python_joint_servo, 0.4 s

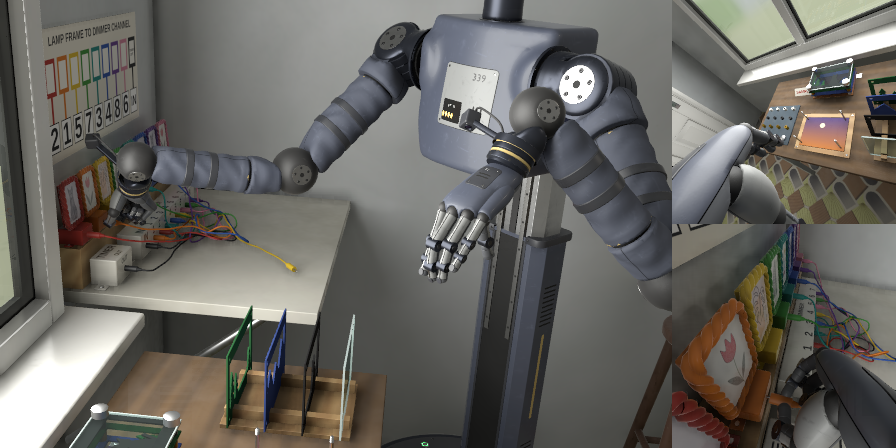R joints 43 7 15 57 -47 -97 129, 600 -492 92, 37 -33 -87, -78 -62 -10, 0, tips 16 36 106, 18 57 108, 7 45 62, -10 43 56, -22 42 51. L joints 17 45 2 139 45 -107 33, 421 293 260, 0 0 -100, -100 0 0, 96, tips 15 12 123, 21 -106 124, 4 -106 125, -13 -107 122, -28 -104 102. Torso joints 754. Base. Camera 1150 934 646, -59 -74 -34, -79 61 5
right.servo_j([0.746, 0.118, 0.260, 1.001, -0.816, -1.690, 2.259])
right.gripper.move(0.000)
right.move_thumb(0.016, 0.036, 0.106)
right.move_index(0.018, 0.057, 0.108)
right.move_middle(0.007, 0.045, 0.062)
right.move_ring(-0.010, 0.043, 0.056)
right.move_little(-0.022, 0.042, 0.051)
left.servo_j([0.294, 0.780, 0.033, 2.430, 0.779, -1.870, 0.573])
left.gripper.move(0.096)
left.move_thumb(0.015, 0.012, 0.123)
left.move_index(0.021, -0.106, 0.124)
left.move_middle(0.004, -0.106, 0.125)
left.move_ring(-0.013, -0.107, 0.122)
left.move_little(-0.028, -0.104, 0.102)
torso.move(0.754)
base.move(0.000, 0.000, 0.000)

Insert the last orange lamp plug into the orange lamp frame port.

right.servo_j([0.820, 0.140, 0.268, 0.862, -0.824, -1.660, 2.320])
right.move_thumb(0.021, 0.053, 0.096)
right.move_index(0.022, 0.040, 0.097)
right.move_middle(0.007, 0.045, 0.063)
right.move_ring(-0.011, 0.042, 0.056)
right.move_little(-0.021, 0.041, 0.051)
left.servo_j([0.308, 0.777, 0.016, 2.424, 0.772, -1.873, 0.576])
